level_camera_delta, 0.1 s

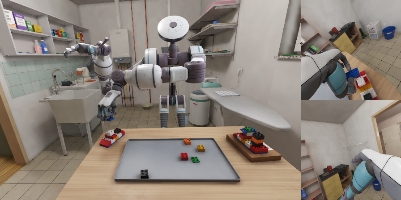R -403 -13 862, 11 54 -84, -85 -39 -36, 119, tips 21 -14 152, 30 130 154, 6 130 155. L -258 337 749, 0 100 -2, 41 2 91, 13, tips 24 -34 134, 27 -79 136, 9 -56 81. Camera 482, -1 29 96, 100 5 0

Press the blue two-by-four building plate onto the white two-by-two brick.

R500500500t500500500 L499538500499503501487t502480491i502518491m500500500
